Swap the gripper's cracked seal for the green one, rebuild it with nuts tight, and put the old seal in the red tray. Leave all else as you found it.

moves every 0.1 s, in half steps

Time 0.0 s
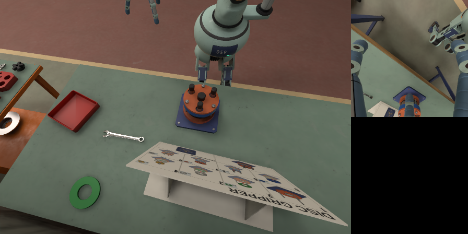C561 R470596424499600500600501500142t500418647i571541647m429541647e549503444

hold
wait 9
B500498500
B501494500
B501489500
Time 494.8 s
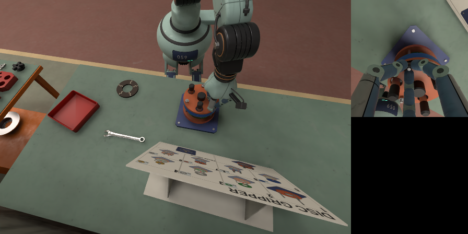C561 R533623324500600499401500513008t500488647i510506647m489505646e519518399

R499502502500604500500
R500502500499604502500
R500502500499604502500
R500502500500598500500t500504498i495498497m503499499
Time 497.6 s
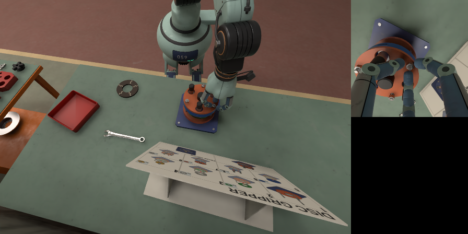C561 R533622325500600499482499402018t500482647i516509647m486507646e519518400

R497502497500396500500m499504501
R500502500500396500500
R502500501500394500500m499501500
R500500500500396500500
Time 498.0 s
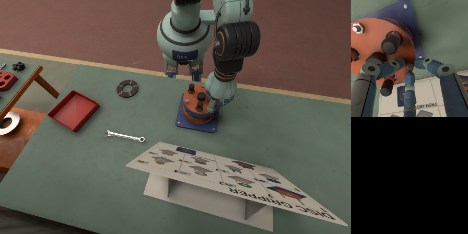C561 R533623324500600499557499418020t500482647i516509647m485509647e519518400

R500500500500396500500
R500500500502396501500
R500500500502398501500
R500500500500396500500
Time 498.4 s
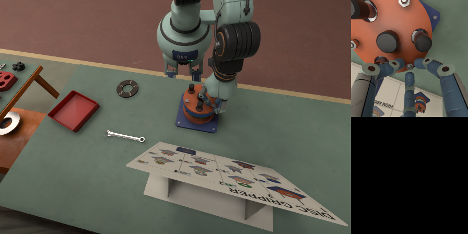C561 R533623324500600499598500481020t500482647i516509647m484509647e519518400

R500500500500394500500
R500500500500396500500
R500500500500398500500
R499500502500396500500i501499500
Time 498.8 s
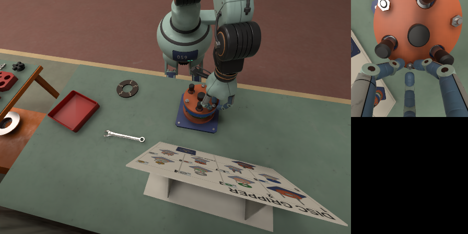C561 R533623324500600499583501556019t500482647i513509646m484509647e519518400

R499500502500396500500
R500500500500396500500
R500500500500394500500
R500500500500402500500
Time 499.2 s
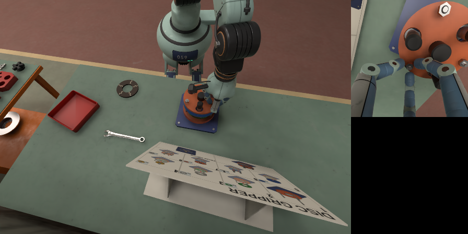C561 R533623324500600499519501598020t500482647i515509647m484509647e519518400

R500502500500440500500
R500504500t500505500i496497500m504497500
hold
R500502500500500500500t500505500i495497500m504497500
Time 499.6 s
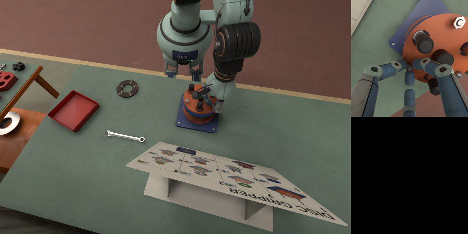C561 R533623324500600499502501600013t500486647i512507647m487507647e519518400

Rt500505500i495498500m505497500
Rt500502499i498499499m502499499
R500502500t500504497i494497496m506497496
R500502500500508500500t500505497i493496496m507496496
R500502500500544500500
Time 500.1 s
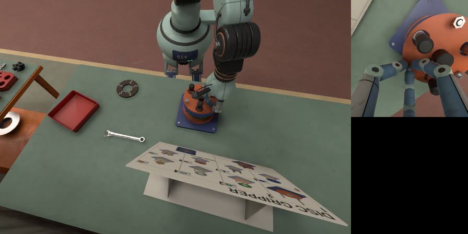C561 R533623324500600499503501600009t500487646i511506646m489506646e519518400

R500500500500582500500m506497497
R500500500500600500500
R500502500500604500500m505496497
R500502500500604500500
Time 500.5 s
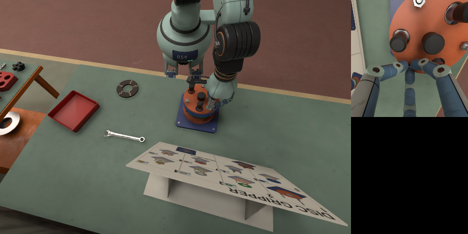C561 R533623324500600499566501575006t500489646i510504646m491506645e519518400

R500504500500604500500
R500504500500604500500i496500498m502497499
R500504500500604500500
R501504498500604500500
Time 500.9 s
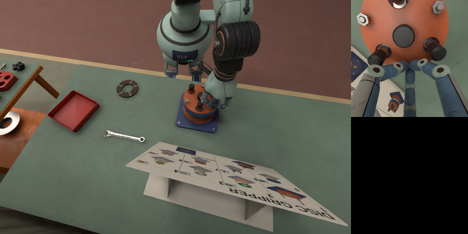C561 R533623325500600499599500517004t500490646i509503645m492506645e519518400

R499504497500606500500
R498504499500604500500i495501499m501496499
R500504500500604500500
R500504500500606500500
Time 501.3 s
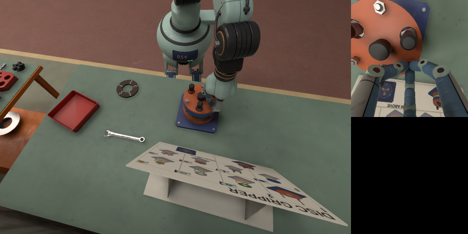C561 R533623324500600499575499434004t500490645i508504645m492506645e519518400

R498504499500604500500t500503499m501495499
R498504499500604500500
R500504500500604500500m502496499
R500506500500604500500i495500498
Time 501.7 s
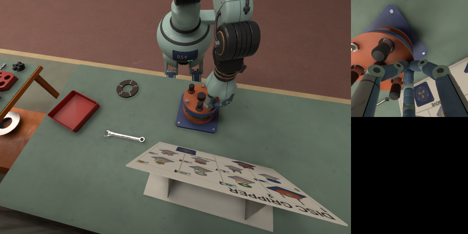C561 R533623324500600499517499401004t500490646i508504645m491504645e519518400

R500506500500604500500
R500504500500604500500
R500504500500604500500
R500506500500604500500
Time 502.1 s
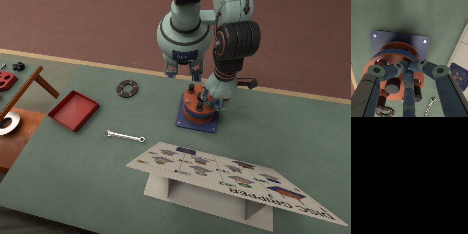C561 R533623324500600499434499425004t500490646i508504645m491504645e519518400

R500506500500604500500
R500506500500604500500
R500506500500604500500
R500506500500604500500
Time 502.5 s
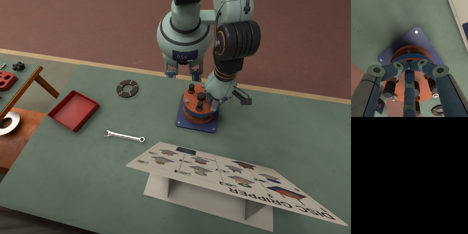C561 R533622324500600499400500493004t500490646i508504645m492505645e519518400

R500506500500604500500
R500506500500604500500
R500504500500604500500t500504498i496500499m501495499
R500506500500604500500
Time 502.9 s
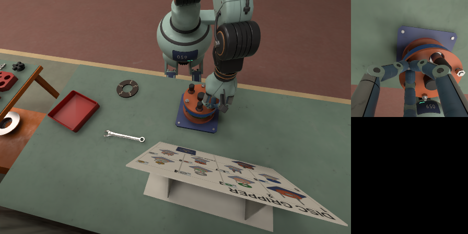C561 R533622324500600499424501565004t500490646i508504645m492506645e519518400

R500506500500598500500t500503499i497500500m501496499
R502506501500562500500t500501500i499500500m500498500
R503506499500522500500t500499500i501500500m498500501
Rt500497499i503502499m496501500
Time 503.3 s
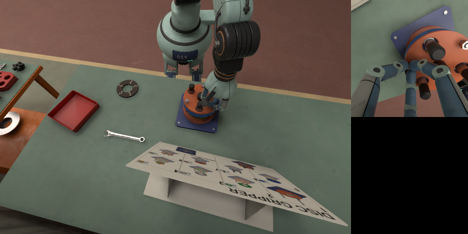C561 R533623324500600499462501593005t500489646i509504646m493508645e519518400

Rt500495500i504503500m494501501
R500504500t500496500m495501500
hold
Rt500499500
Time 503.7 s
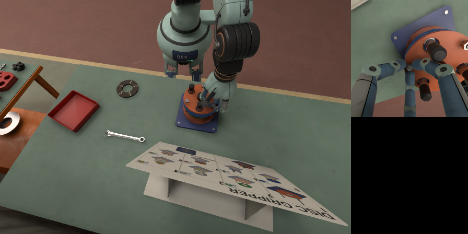C561 R533623324500600499462501593014t500484646i512506646m488509645e519518400

Rt500499500i502501500m498500501
Rm498500501
Rt500499501i502502501m498500501
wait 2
R500482500
R500464500
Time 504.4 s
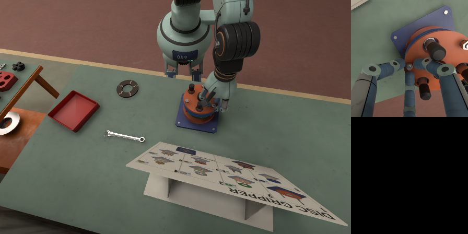C561 R533622324500600499462501593018t500483647i515508647m486509646e519518400

R498454499500492500500m499500500
R496452499500478500500
R494466500500448500500
R493482502500418500500
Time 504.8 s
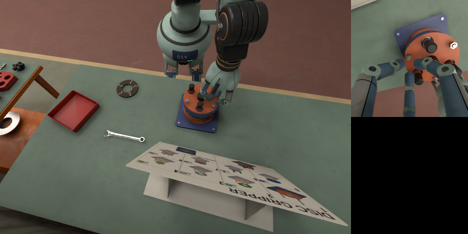C561 R532613325500600499445501583018t500483647i515508647m485509646e518515404

R491490501502404501500
R491492501502404501500
R489496503500404500500
R486498504501404498500
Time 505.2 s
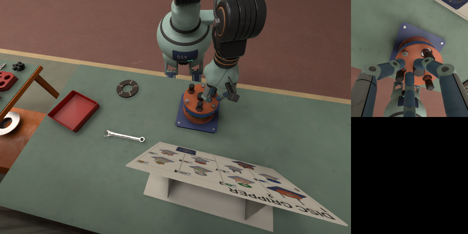C561 R530611325500600499403500526018t500483647i515508647m485509646e518514405

R487498502501404498500
R487498502500404500500
R487500502500402500500
R487500502500402500500
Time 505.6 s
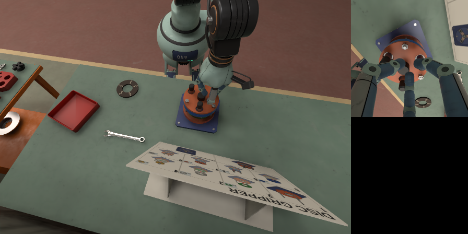C561 R527611326500600499411500454018t500483647i515508647m485509646e516514405

R489500503500404500500
R489500503500402500500
R487500502500404500500
R485500501500402500500
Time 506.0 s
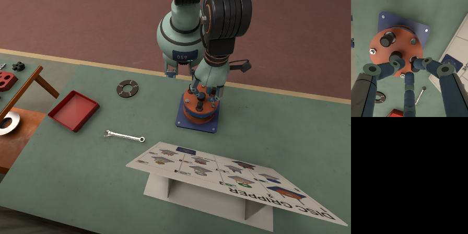C561 R525611326500600499456499410018t500483647i515508647m485509646e516513406

R487500502500404500500
R489500503500402500500
R488500505500404500500
R486500504500404500500
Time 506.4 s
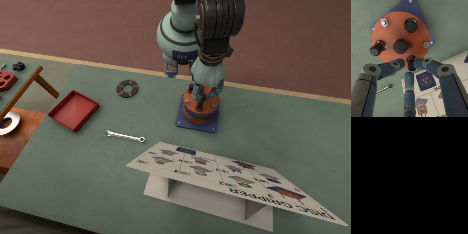C561 R522610327500600499535499406018t500483647i515508647m485509646e515513407

R487500502500402500500
R487500502499402502500
R487500502499404502500
R487500502500404500500
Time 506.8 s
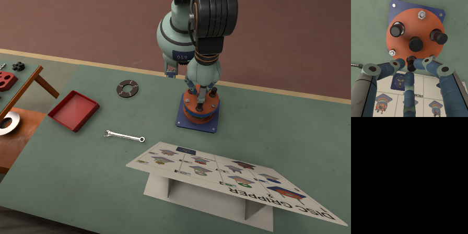C561 R519611327500600499589499454018t500483647i515508647m485509646e514513407

R487500502502402501500
R489500503500404500500
R489500503500404500500
R486500504500404500500
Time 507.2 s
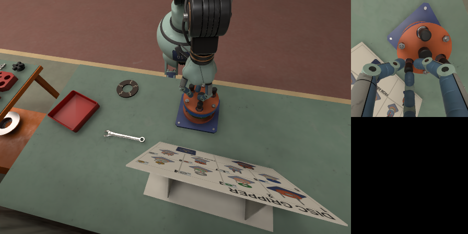C561 R516611328500600499597500525018t500483647i515508647m485509646e513512408

R486500504500404500500
R487502502500404500500
R487502502500402500500
R486504504500408500500
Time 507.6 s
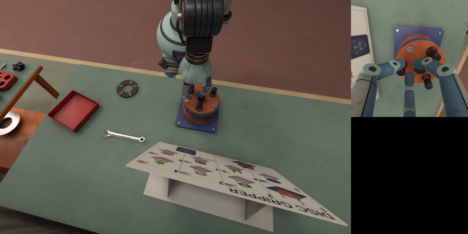C561 R513611328500600499563500578018t500483647i515508647m485509646e512512408

R484508505500432500500
R480514504500458500500
R485512501500480500500
hold
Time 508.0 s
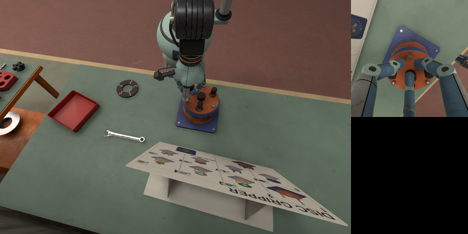C561 R509613329500600499523500597018t500483647i515508647m485509646e511512408

hold
hold
hold
R500524500
R499548502
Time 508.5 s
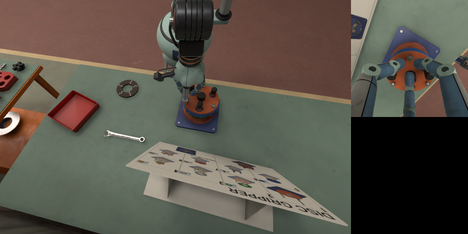C561 R509614329500600499523501597018t500483647i515508647m485509646e511513407

R499548502
R500536500
R500520500
hold
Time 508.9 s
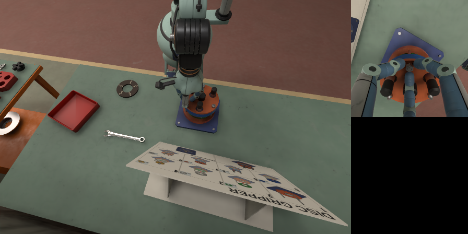C561 R509623329500600500523500597018t500483647i515508647m485509646e511515404

hold
Rt500506499i496498500m504498500
hold
Rt500505500i496497500
Rt500501500i499499500m500499500
Rt500504498i495497497m504497498
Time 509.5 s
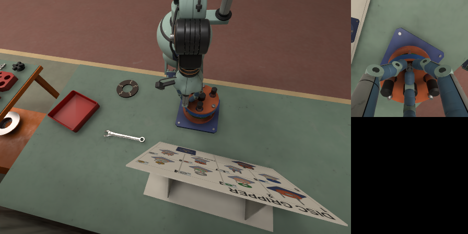C561 R509623329500600499523501597013t500487647i512507647m487508647e511515404

Rt500505497i493496496m506496497
R500500500500506500500t500506497i493496496m507496496
R500500500500542500500m507496497
R500500500500582500500
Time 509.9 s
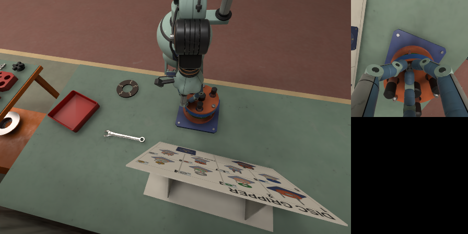C561 R509623329500600499543501590011t500487647i511506646m488507646e511515404

R500500500500600500500
R500500500500606500500
R500500500499604502500
R500500500499604502500
